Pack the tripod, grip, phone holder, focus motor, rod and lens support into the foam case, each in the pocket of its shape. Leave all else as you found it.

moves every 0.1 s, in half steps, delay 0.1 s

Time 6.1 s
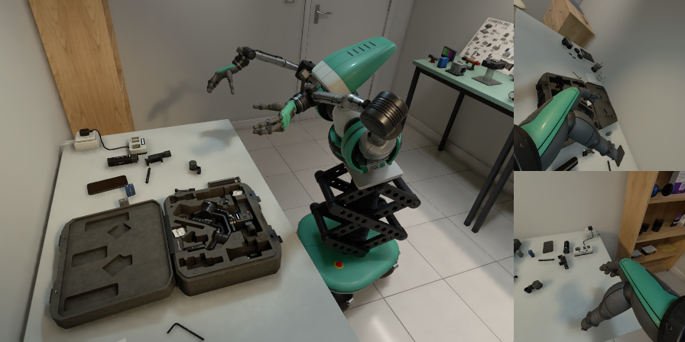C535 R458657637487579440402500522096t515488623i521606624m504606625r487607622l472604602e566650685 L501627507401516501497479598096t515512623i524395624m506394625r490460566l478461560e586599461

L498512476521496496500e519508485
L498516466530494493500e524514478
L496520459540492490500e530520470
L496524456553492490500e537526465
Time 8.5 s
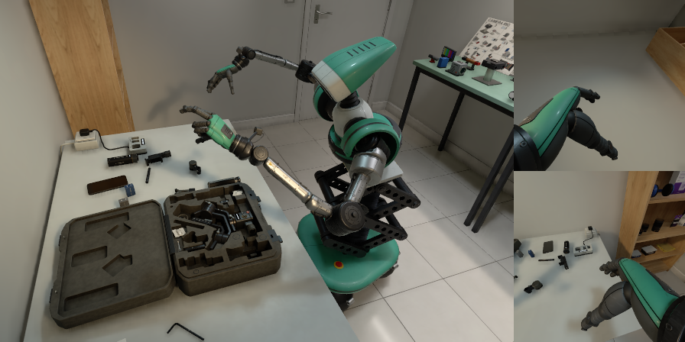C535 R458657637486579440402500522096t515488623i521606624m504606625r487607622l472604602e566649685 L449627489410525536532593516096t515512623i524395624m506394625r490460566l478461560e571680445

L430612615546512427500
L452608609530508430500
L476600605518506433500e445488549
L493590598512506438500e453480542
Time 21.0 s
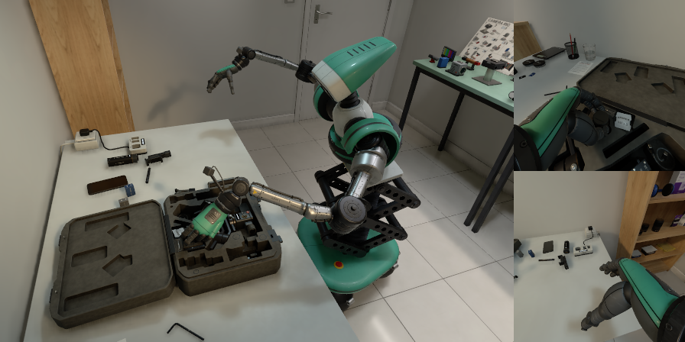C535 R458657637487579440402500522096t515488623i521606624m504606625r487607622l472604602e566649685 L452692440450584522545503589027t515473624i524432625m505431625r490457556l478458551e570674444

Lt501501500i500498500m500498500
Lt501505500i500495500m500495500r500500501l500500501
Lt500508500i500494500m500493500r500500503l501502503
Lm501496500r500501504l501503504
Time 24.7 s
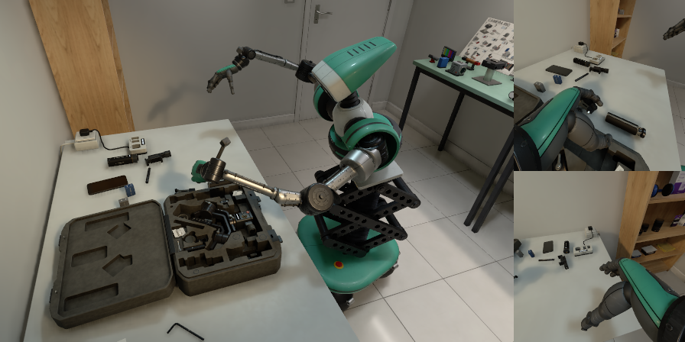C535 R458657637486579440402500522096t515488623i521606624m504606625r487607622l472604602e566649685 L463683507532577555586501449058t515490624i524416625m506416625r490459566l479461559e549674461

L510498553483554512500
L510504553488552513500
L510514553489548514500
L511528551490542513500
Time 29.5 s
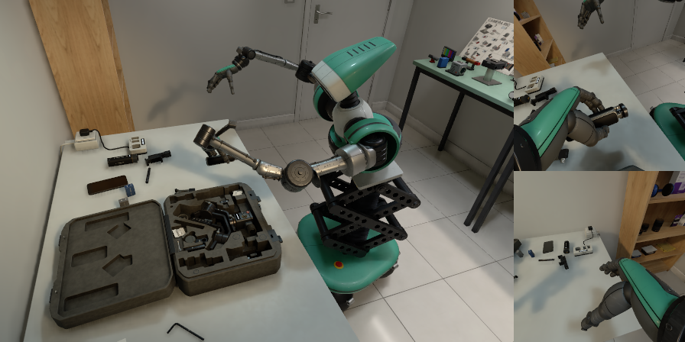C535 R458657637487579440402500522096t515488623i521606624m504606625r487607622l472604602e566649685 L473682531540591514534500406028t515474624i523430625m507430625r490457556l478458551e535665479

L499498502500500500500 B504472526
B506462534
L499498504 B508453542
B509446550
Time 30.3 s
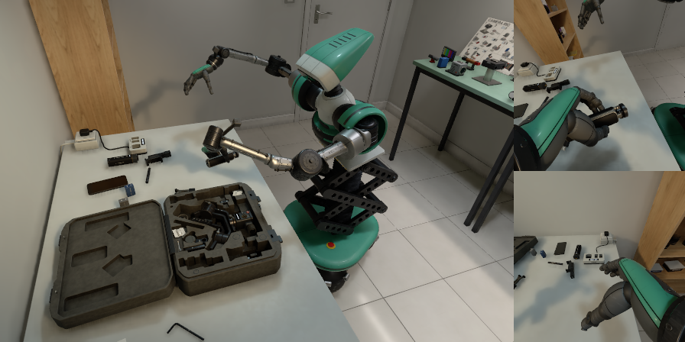C535 R431657631502579439400500497096t515488623i521606624m504606625r487607622l472604602e527649703 L472682531535591524556500417028t515474624i523430625m507431625r490457556l478458551e544665496

B511438558
B510442554
B509448548
B508456540
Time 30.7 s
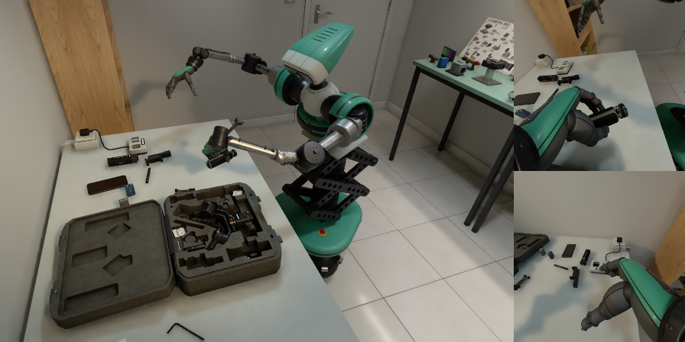C535 R413657623513579440402500480096t515488623i521606624m504606625r487607622l472604602e495649710 L471682532530591529570500428028t515474624i523430625m507431625r490457556l478458551e548666509

B506466532
B503476523
B501487512
hold
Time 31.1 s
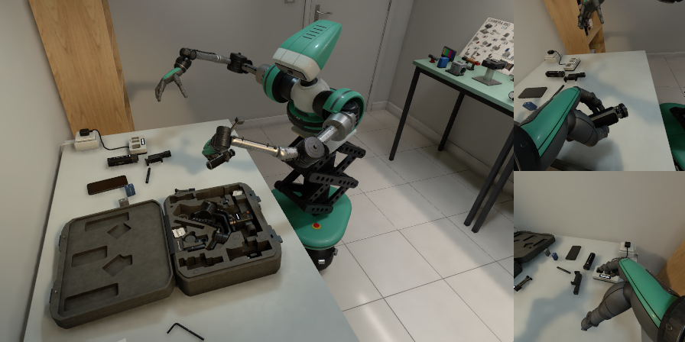C535 R405658617518579441404500471096t515488623i521606624m504606625r487607622l472604602e476649712 L470682531528591532576500434028t515474624i523430625m507431625r490457556l478458551e550666517

hold
hold
Lt505470489i498517495m499515494
hold
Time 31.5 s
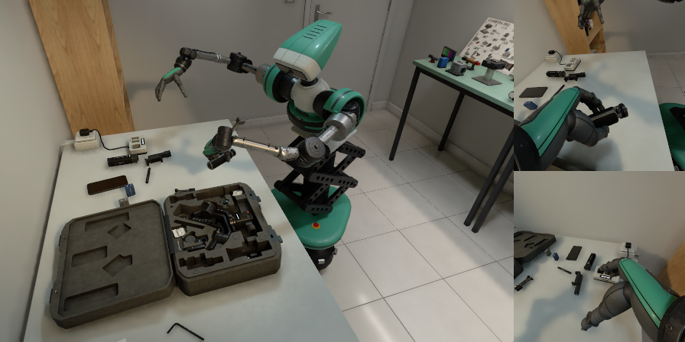C535 R405657617518579441404500471096t515488623i521606624m504606625r487607622l472604602e475649712 L471682531528591532576500435028t515474624i523430625m507431625r490457556l478458551e550665518

hold
hold
hold
L499488492501496498500
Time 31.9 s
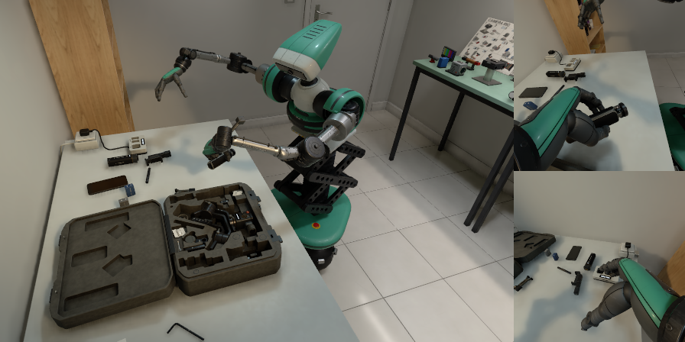C535 R405657617518579441404500471096t515488623i521606624m504606625r487607622l472604602e475649712 L470682531528591532576500435028t517474624i523430625m506431624r490457556l478458551e550665518

L498476483505488496500
L496470472509476494500
L495472461513464492500
L496482456516456492500
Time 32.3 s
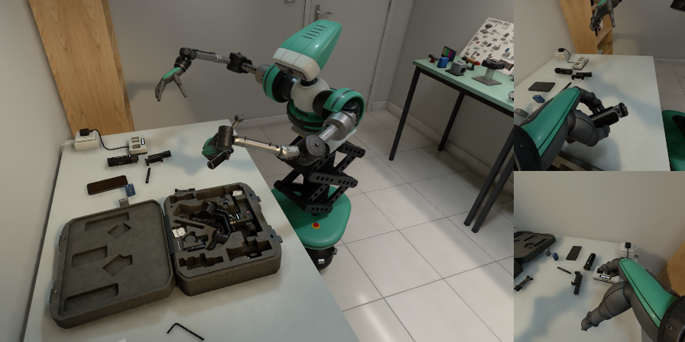C535 R405657617518579441404500471096t515488623i521606624m504606625r487607622l472604602e475649712 L469677527526588540583500445028t517474624i523430625m506431624r490457556l478458551e550663517

L496492459519450492500
L498498463518448493500
L499498464515448497500
L500498467514446498500t502470489m499514494
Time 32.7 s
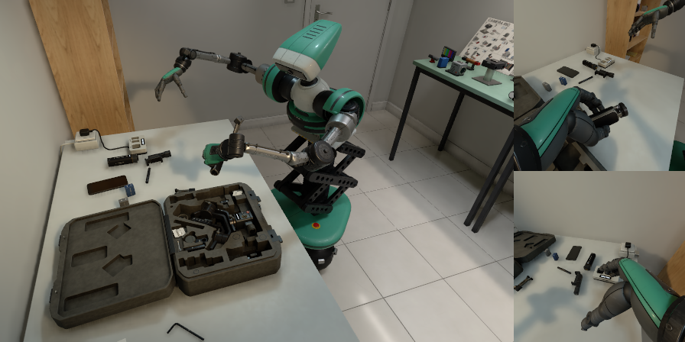C535 R405657617518579441404500471096t515488623i521606624m504606625r487607622l472604602e475649712 L468676519512580558598500479028t517474624i523430625m506431624r490457556l478458551e557667513

L501498468514446501500e564528476
L502498471512446501500e567524478
L504498475509446502500e566520482
L503498480506446502500e564516486
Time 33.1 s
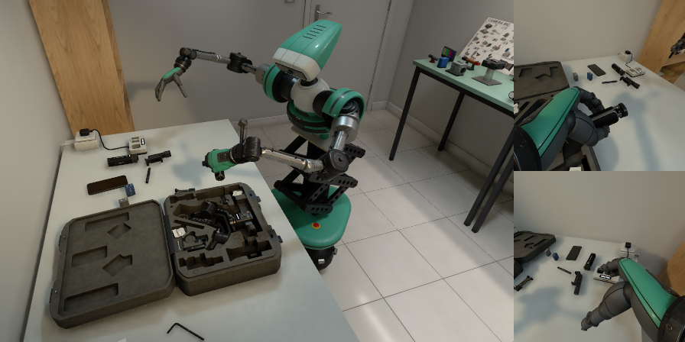C535 R405657617518579441404500471096t515488623i521606624m504606625r487607622l472604602e475649712 L467675513487574565598500520028t516474624i523430625m506431624r490457556l478458551e570673508

L502498481505446504500e558508486
L502500484503444502500e551502489
L502498484502444501500
L501498488500444500500
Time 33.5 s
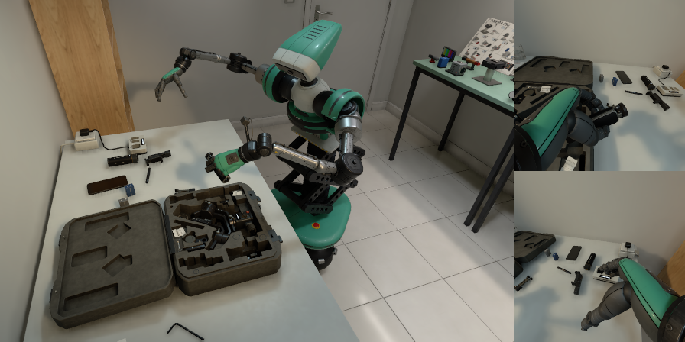C535 R405657617518579441404500471096t515488623i521606624m504606625r487607622l472604602e475650712 L466676508459572556581501558028t516474624i523430625m506431624r490457556l478458551e583675505

L502498491500444497500
L502498491500442497500
L500498490500442500500
L500500490500442500500
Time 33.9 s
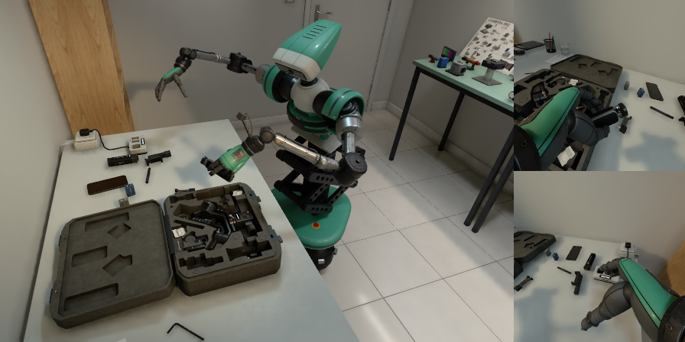C535 R405657617518579441404500471096t515488623i521606624m504606625r487607622l472604602e475650712 L465676505441573534550501587028t516474624i523430625m506431624r490457556l478458551e586674504

L498500489500442497500
L497500490501444496500t501470489
L497502490500444497500
L497510488500446497500e442494516
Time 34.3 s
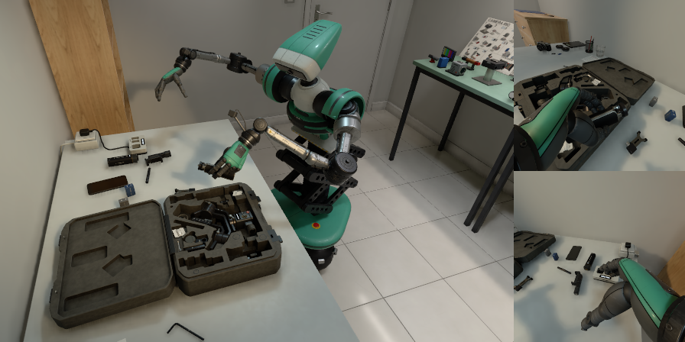C535 R405657617518579441404500471096t515488623i521606624m504606625r487607622l472604602e475650712 L465676502433574507510501599028t516474624i523430625m506431624r490457556l478458551e578675506

L497516485501452498500
L496524482501462498500
L496532482500470497500
L497526485500480497500
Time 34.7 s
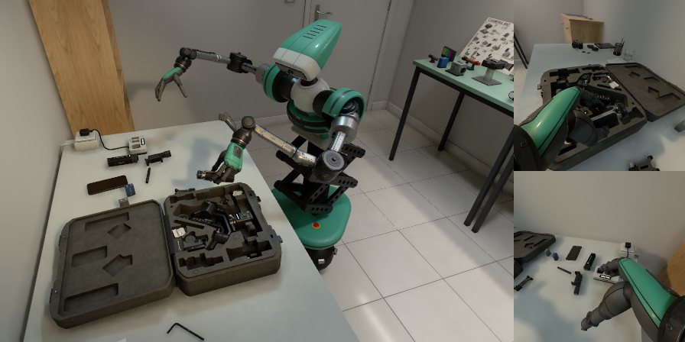C535 R405657617518579441404500471096t515488623i521606624m504606625r487607622l472604602e475649712 L464680497435574485478501597028t515474624i523430625m506431624r490457556l478458551e568675510

L497516490501490498500
hold
L501500498500498500500
hold
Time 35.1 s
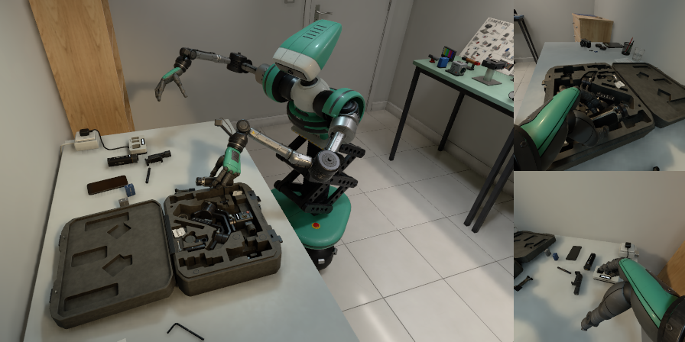C535 R405657617518579441404500471096t515488623i521606624m504606625r487607622l472604602e475649712 L463684495437575480471500596028t515474624i523430625m506431624r490457556l478458551e565676511

hold
L502498501
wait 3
L501500498
L502504497499502502500
L504506495498502503500
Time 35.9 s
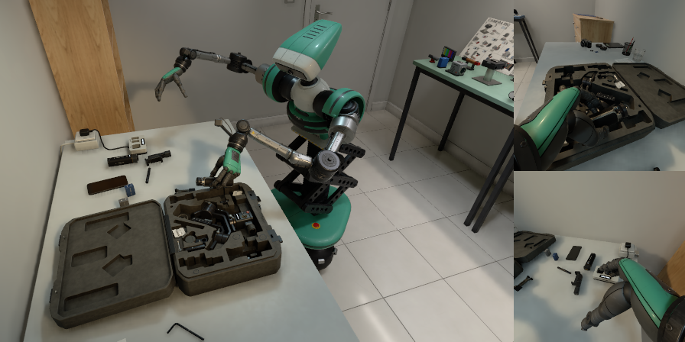C535 R405657617518579441404500471096t515488623i521606624m504606625r487607622l472604602e475649712 L463684495437575480470500596028t515474624i523430625m506431624r490457556l478458551e565677511

L504506495
L501506498
L500508500
L500508500
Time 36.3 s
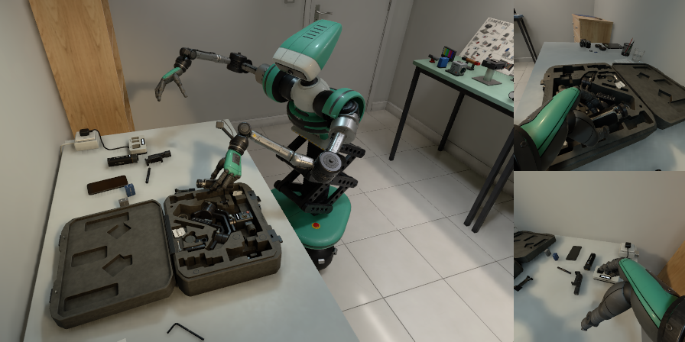C535 R405657617518579441404500471096t515488623i521606624m504606625r487607622l472604602e475649712 L464686494436574480471501596028t515474624i523430625m506431624r490457556l478458551e566678511

L502508501
L502508501
L502510501
L501510498
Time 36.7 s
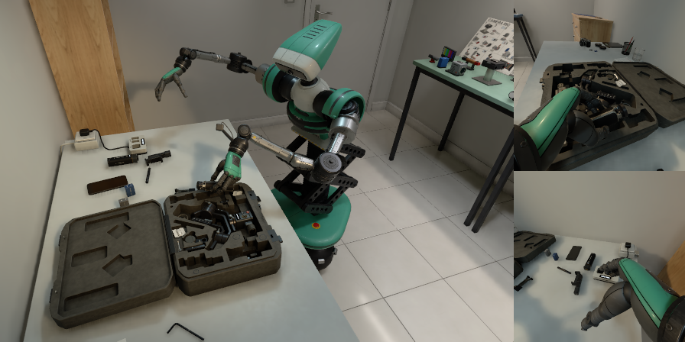C535 R405657617518579441404500471096t515488623i521606624m504606625r487607622l472604602e475649712 L464688494436574480471501596028t515474624i523430625m506431624r490457556l478458551e567679511

L500508500
L502508501
L502508501
L500508500e505498496
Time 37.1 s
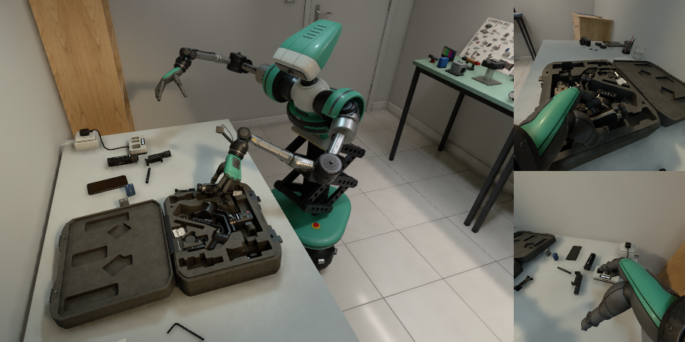C535 R405657617518579441404500471096t515488623i521606624m504606625r487607622l472604602e475649712 L464690494436574480471501596028t515474624i523430625m506431624r490457556l478458551e567680511

L500508500
L503504500
L503502500
hold
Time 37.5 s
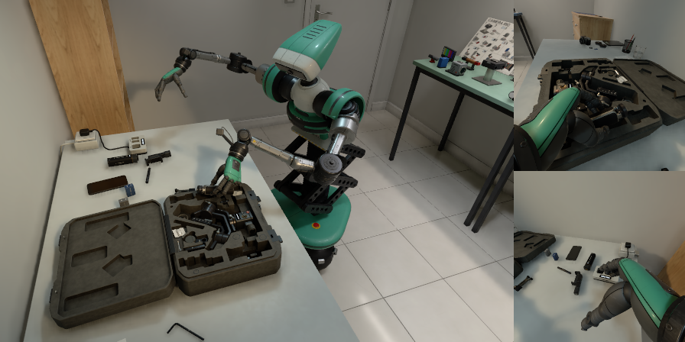C535 R405657617518579441404500471096t515488623i521606624m504606625r487607622l472604602e475649712 L464692494436574480471501596028t515474624i523430625m506431624r490457556l478458551e568680511

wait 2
Lt501484496i499509498m500507498
Lt500499500i500500501m500501500
Lt500501500i500499500m500499500
Lt500501500i500498500m500498500
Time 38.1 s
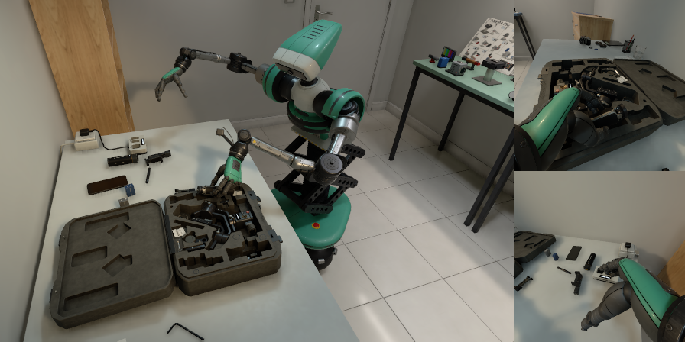C535 R405657617518579441404500471096t515488623i521606624m504606625r487607622l472604602e475649712 L464692494436574480471501596030t515476624i523430625m506431624r490457556l478458551e568680511

Lt500501499i500497499m500497500
Lt501501499i500497499m500496500
Lt501506500i500495500m500492501r500502504l500502503
Lt500505500i501497500m500491501r500501505l500501504
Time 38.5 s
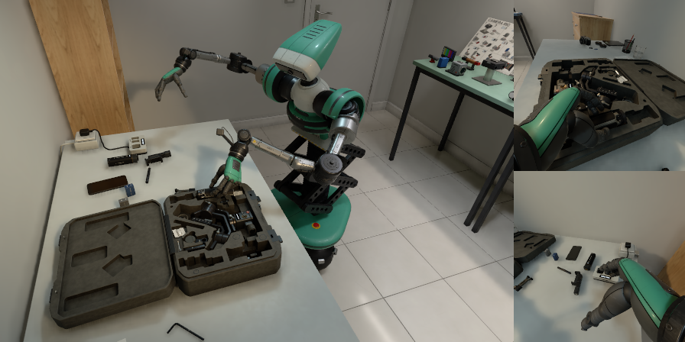C535 R405657617518579441404500471096t515488623i521606624m504606625r487607622l472604602e475649712 L464692494436574480471501596034t515478624i523428625m506429624r490457555l478458551e568680511

Lm500492502r500501505l500501504
Lt500501500m501494501r500501506l500501505
L500496500m501495501r500500502l500501503
L502486501r500500502
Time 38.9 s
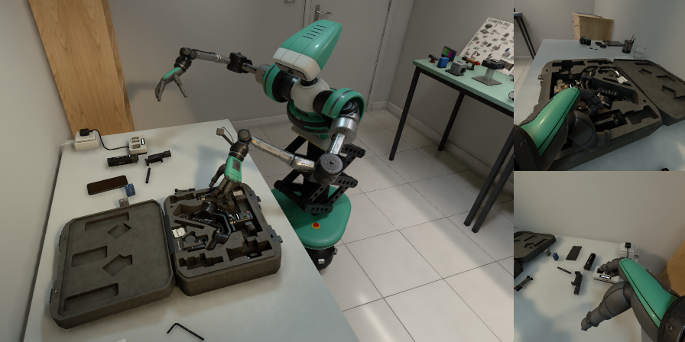C535 R405657617518579441404500471096t515488623i521606624m504606625r487607622l472604602e475649712 L464692494436574480471501596044t515483624i524425625m506421625r490459561l478460555e568680511

L503470502m500501500r500500502l501500502
L506458502m500505500
L504458501m500506500
L502472501r500501501l500501501
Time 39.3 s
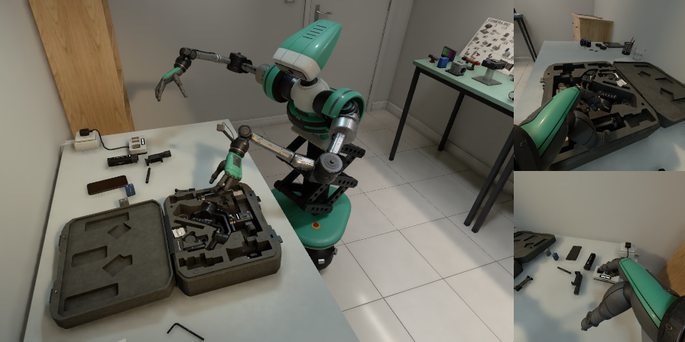C535 R405657617518579441404500471096t515488623i521606624m504606625r487607622l472604602e475649712 L464687494436574480471501596045t515483624i524425625m507420625r490459565l479460559e567678511

L500486500
L500494500r500501501
hold
hold
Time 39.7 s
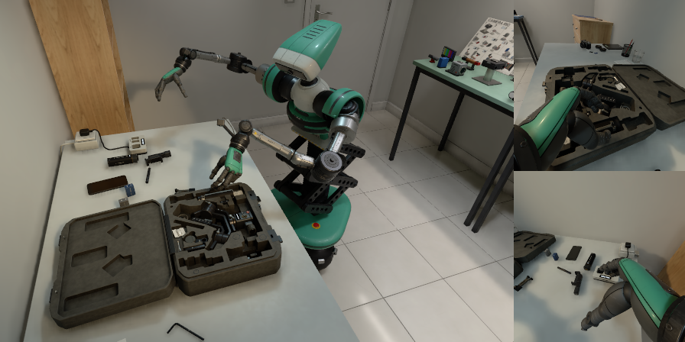C535 R405657617518579441404500471096t515488623i521606624m504606625r487607622l472604602e475649712 L465683494436574480471501596043t515483624i524425625m507424625r490460566l478461560e567677510

hold
Lt500500501i500498501m499501500
Lt499507502i498491502m499510495
Lt500517501i495480501m498523480
Lt500525499i495475499m499530461
Lt501523497i494479497m501521456
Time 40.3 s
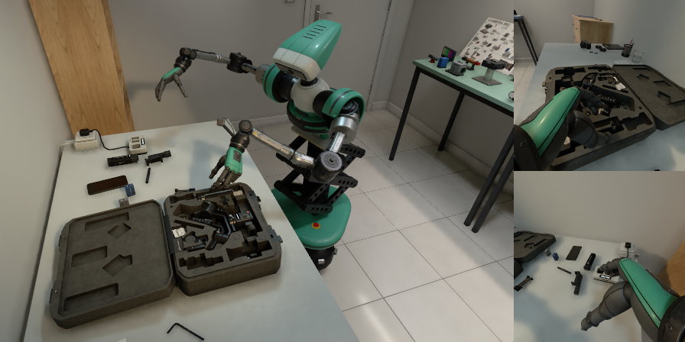C535 R405657617518579441404500471096t515488623i521606624m504606625r487607622l472604602e475649712 L465683494436574480471501596049t515489626i522415627m505435619r490460566l478461560e567677510

Li495489497m501510473
Lm501501488
Lm500500496
hold
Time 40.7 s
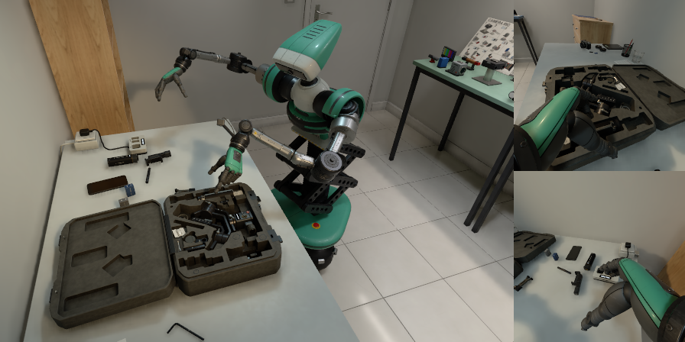C535 R405657617518579441404500471096t515488623i521606624m504606625r487607622l472604602e475649712 L465683494436574480471501596070t515512623i515395624m506457578r490460566l478461560e567677510

Lm500500498
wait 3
L495500514499502502500t499490502i500504501
L485500529500506503500t499485501i500509501
L473500552500510503500t500483501i500512501e478498509
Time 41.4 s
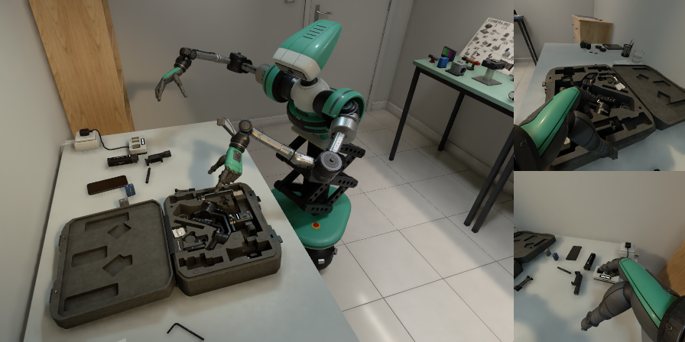C535 R405657617518579441404500471096t515488623i521606624m504606625r487607622l472604602e475649712 L464683495435574480472501596069t515511623i515397625m506456575r490460566l478461560e566677511

L462504569500514503500t500488500i500509500e469498514
L457516576500514503500i500509499
L460528573500514503500t500498500i500504500
L468544559500512500500t500489500i500507500m500500499r500500499l501500499
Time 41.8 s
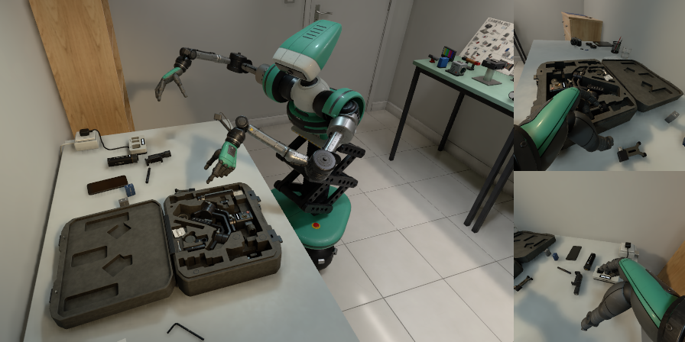C535 R405657617518579441404500471096t515488623i521606624m504606625r487607622l472604602e475649712 L457684509432572486480500598045t515494624i515410626m506456575r490460566l478461560e560678514

L477554543500508500500t500497500i500502500r501500500l501500500
L484554531500506503500t500494500i500506500e497520510
L490546520500504503500t501483498i501519498m500500498r500499498l500499498
L494530511t500502500i500501500m500500501r499500500l500499500
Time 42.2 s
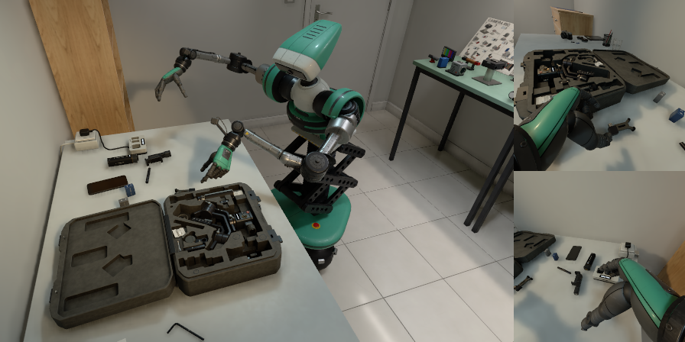C535 R405657617518579441404500471096t515488623i521606624m504606625r487607622l472604602e475650712 L451695520431572491487500599037t515488624i515416626m506456574r491460566l479461559e557683518

L497518508500502500500m500500501l500500501
L499508504
Lr500500501
hold
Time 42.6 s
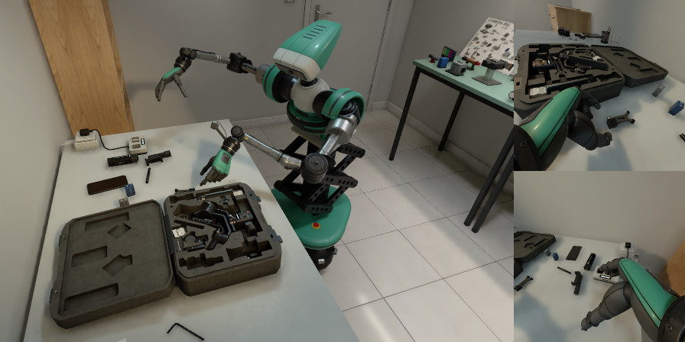C535 R405657617518579441404500471096t515488623i521606624m504606625r487607622l472604602e475650712 L450700522431572492488500599036t515488624i515418626m506456574r490460566l479461560e557685519

hold
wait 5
L496504495
L488514489
L479528484
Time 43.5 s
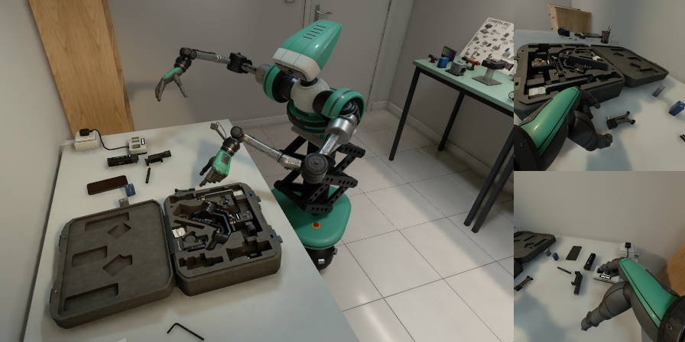C535 R405657617518579441404500471096t515488623i521606624m504606625r487607622l472604602e475650712 L449701521431572492488500599038t515490624i515417625m506456574r490460566l479461560e557685519

L472536481501500498500
L471536485
L476534492t500496500i500503500
L481528495t500494500i500505500e489500512
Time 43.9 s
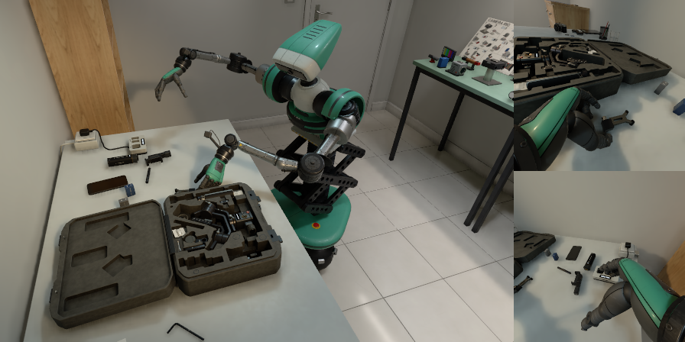C535 R405657617518579441404500471096t515488623i521606624m504606625r487607622l472604602e475650712 L443708517431572492488500599038t515489624i515417625m506456574r490460566l479461560e555686521

L487520498t500494500e490498507
L491512498t500497500
L494508501t501490499i501510499m500500498r500500498l500500498
L497502500t500499500i500503500m500501500r501500500l500500499
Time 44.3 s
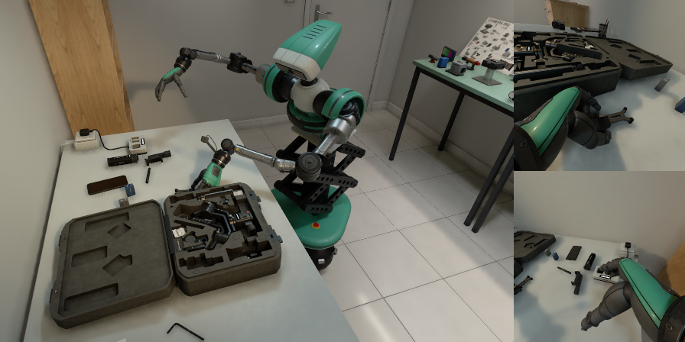C535 R405657617518579441404500471096t515488623i521606624m504606625r487607622l472604602e475650712 L441712517431572492488500599029t515484624i515422626m506456574r490460566l479461560e553687523

Lt501490498i501512498m500500498r500500498l500500498
Lt499504500i499496500m500500501r500500501l500500501
Lt499497500i499504500
Lt499494501
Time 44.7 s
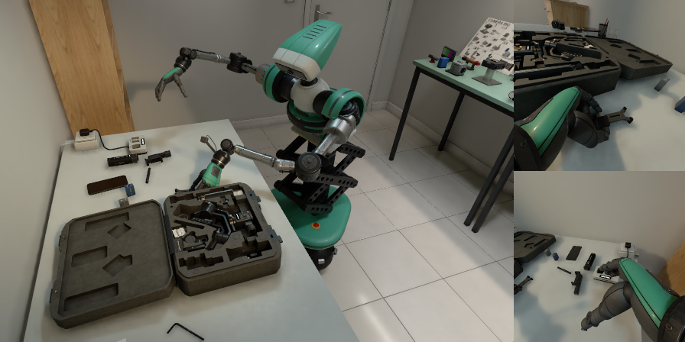C535 R405657617518579441404500471096t515488623i521606624m504606625r487607622l472604602e475650712 L440713517431572492488500599021t515478623i515429625m506457573r490460565l478461559e553687524

Lt500490501i500509501
Lt501492499i501508499m500500499r500500499l501500499
Lt502485496i503518495m500500497r500500497l501500497
Lt502477491i504525490
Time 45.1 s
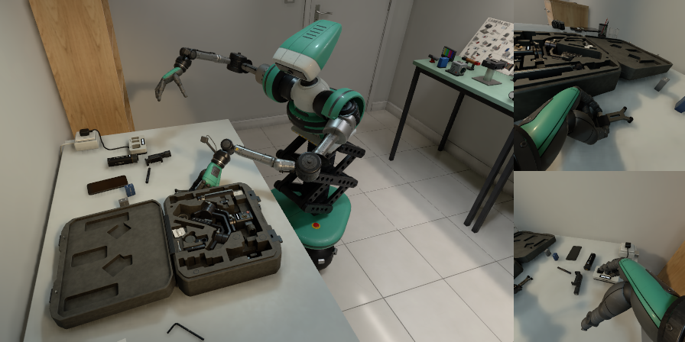C535 R405657617518579441404500471096t515488623i521606624m504606625r487607622l472604602e475650712 L440712517431572492488500599015t515474625i515432626m506457573r490460566l479461559e553687524

L500496500t502476492i503523492m500500497r500500497
L500486500t502473491i503524491m500500497r500500497l501499497
L500472500m500500497
L500458500m500500497r500500497
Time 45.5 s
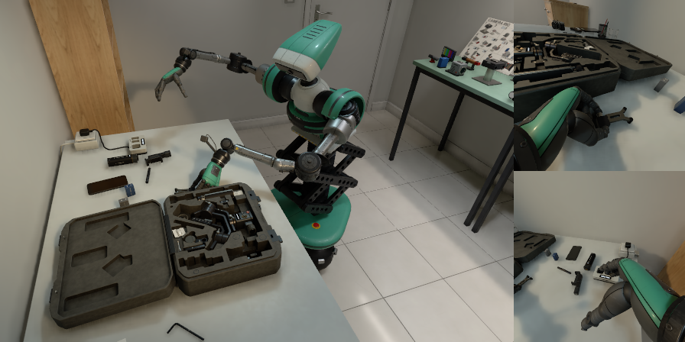C535 R405657617518579441404500471096t515488623i521606624m504606625r487607622l472604602e475650712 L440711517431572492488500599014t515474624i515434625m506457569r490460562l479461555e553686524

L500456500m500500497r500500497l500500498
L502466501
L502480501m500500497r500499497l500500498
hold
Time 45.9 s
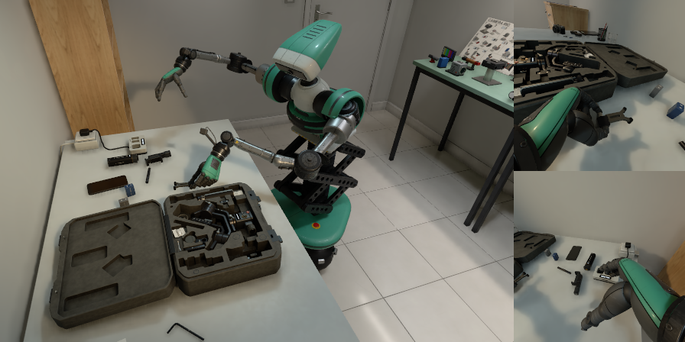C535 R405657617518579441404500471096t515488623i521606624m504606625r487607622l472604602e475650712 L440703517431572492488500599014t515474624i515434625m506457566r490460559l479460553e552684523

hold
Lm500499498r500499499l500499499
hold
L500492497
L500480493500498500500m500499500r499499499l500499499
L502460487500494500500e495478494
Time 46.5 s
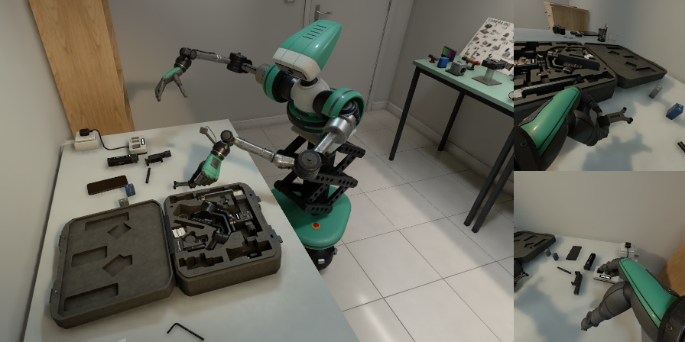C535 R405657617518579441404500471096t515488623i521606624m504606625r487607622l472604602e475650712 L440702517431572492488500599014t515474624i515434625m506456563r490459557l479459551e551683523

L504436478500492500500e492466491
L505426466500490500500e492464491
L508430456500488503500e493466492
L510448444500486503500
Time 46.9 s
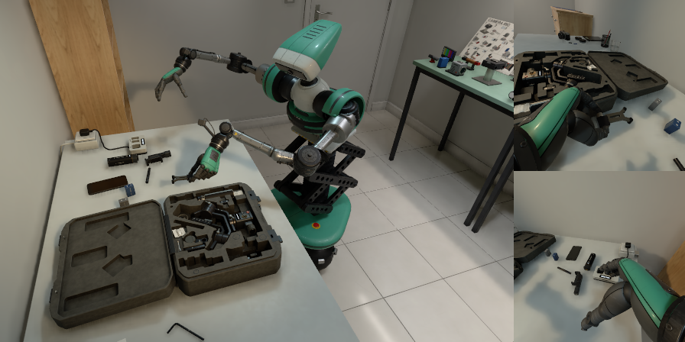C535 R405657617518579441404500471096t515488623i521606624m504606625r487607622l472604602e475649712 L441690512432572488483500599015t515474624i515434625m506455563r490458556l478458551e550677521

L510468437500484503500
L510496437500486500500
L508514443500488500500
L508524453499490502500
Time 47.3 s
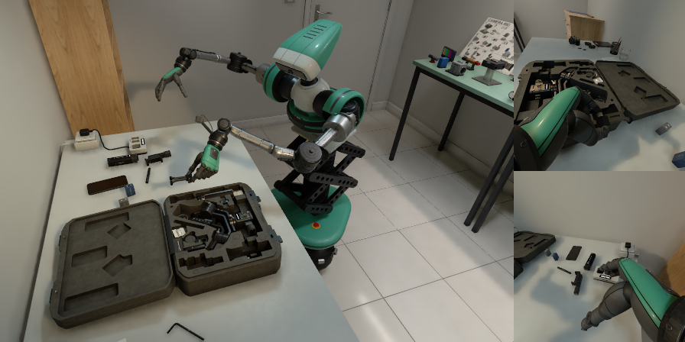C535 R405657617518579441404500471096t515488623i521606624m504606625r487607622l472604602e475649712 L443683499432571482473499596015t515474624i515434625m506455563r490458556l478458551e550673520

L505528466499494502500
L504524478
L504518488500498500500
L502510494
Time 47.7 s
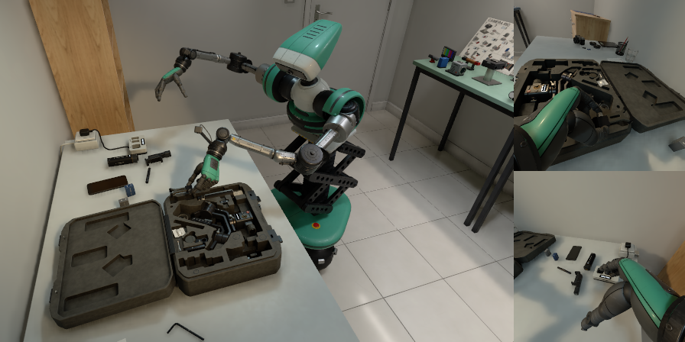C535 R405657617518579441404500471096t515488623i521606624m504606625r487607622l472604602e475649712 L444689491433571478468499595015t515474624i515434625m506455563r490458556l478458551e551675520

hold
hold
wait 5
L501500498
L501504498502500501500
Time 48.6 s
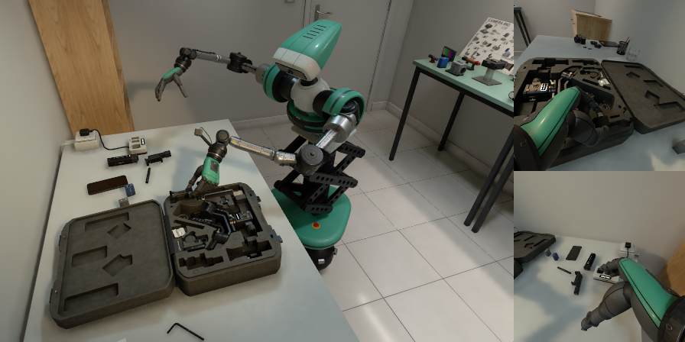C535 R405657617518579441404500471096t515488623i521606624m504606625r487607622l472604602e475649712 L444690490433571478468499595015t515474624i515434625m506455563r490458556l478458551e551676520

L500508500
L500508500502500501500
L500506500
L502508501
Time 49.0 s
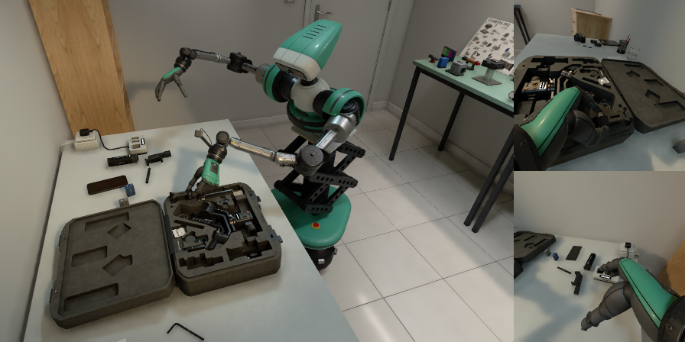C535 R405657617518579441404500471096t515488623i521606624m504606625r487607622l472604602e475649712 L444692490433571479468498595015t515474624i515434625m506455563r490458556l478458551e551677520

L502506501
hold
L500500500
hold
hold
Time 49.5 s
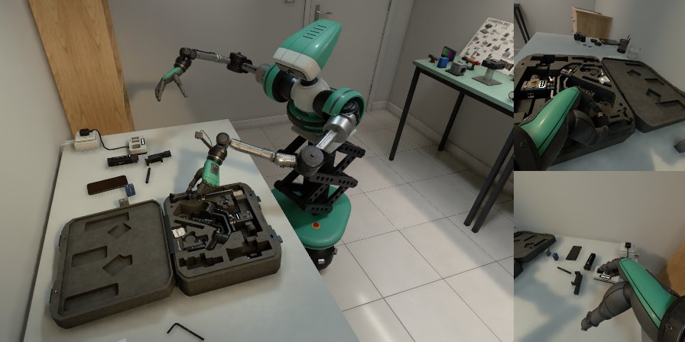C535 R405657617518579441404500471096t515488623i521606624m504606625r487607622l472604602e475649712 L444693490433571479468498595015t515474624i515434625m506455563r490458556l478458551e551677520

hold
Lt502479494i503518495r500499500
Lt501493499i501506499
Lt500501500i500499500r500501500
Lt500502500r500501500
Lt500502500i500499500
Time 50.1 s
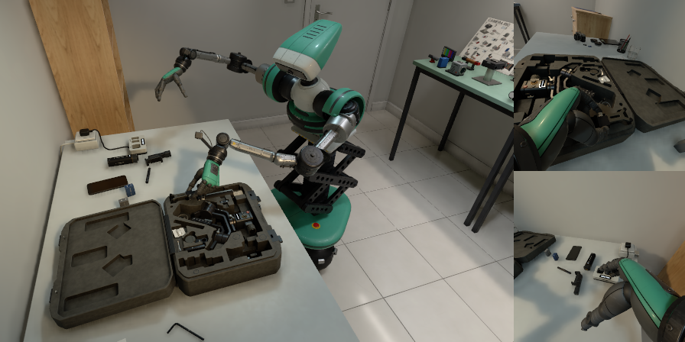C535 R405657617518579441404500471096t515488623i521606624m504606625r487607622l472604602e475649712 L444693490433571479468498595016t515475624i515432625m506455563r490458556l478458551e551677520

Lt500502500i500498500
Lt500506500i500494500m500501502r500500501l500501501
Li500494500m500501505r500501504l500501503
Lt500504500m500502507l500501503
